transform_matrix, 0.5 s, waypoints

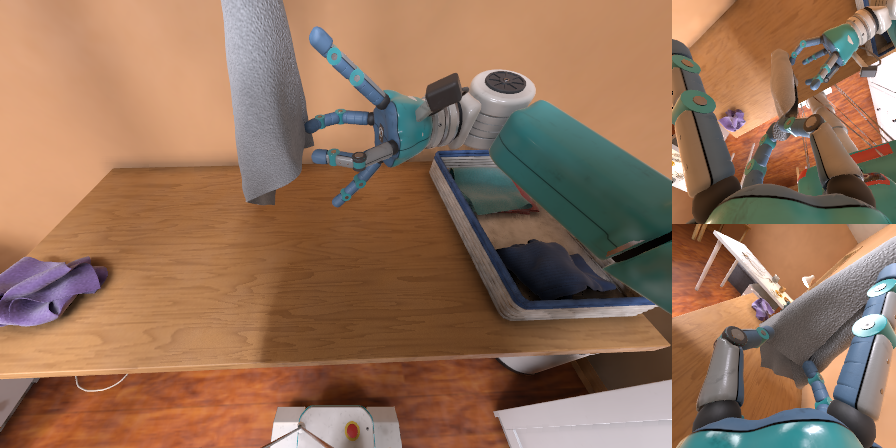R 412 20 207, -20 97 -9, 98 21 1, 52, tips 0 -23 123, 98 0 106, 0 42 123, -98 0 107. L 434 68 413, 0 0 -100, 26 -97 0, 0, tips 0 1 119, 98 0 107, 0 -11 123, -99 0 106. Base. Head 0 48. Camera 155 0 354, 67 0 -74, 0 -100 0
right matrix: -0.026 0.979 -0.204 0.412 0.088 0.205 0.975 0.020 0.996 0.007 -0.091 0.207; gripper: 0.052; thumb: 0.000 -0.023 0.123; index: 0.098 0.000 0.106; middle: 0.000 0.042 0.123; ring: -0.098 0.000 0.107
left matrix: 0.967 0.255 -0.005 0.434 0.255 -0.967 -0.002 0.068 -0.005 0.001 -1.000 0.413; gripper: 0.000; thumb: 0.000 0.001 0.119; index: 0.098 0.000 0.107; middle: 0.000 -0.011 0.123; ring: -0.099 0.000 0.106
base: 0.000 0.000 0.000
head: 0.001 0.838

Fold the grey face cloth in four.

right matrix: -0.018 0.980 -0.199 0.412 0.079 0.199 0.977 0.020 0.997 0.002 -0.081 0.207; index: 0.099 0.000 0.106; middle: 0.000 0.043 0.123; ring: -0.098 0.000 0.106
left thumb: 0.000 -0.002 0.117; index: 0.099 0.000 0.106; middle: 0.000 0.002 0.116; ring: -0.100 0.000 0.105
head: 0.002 0.838
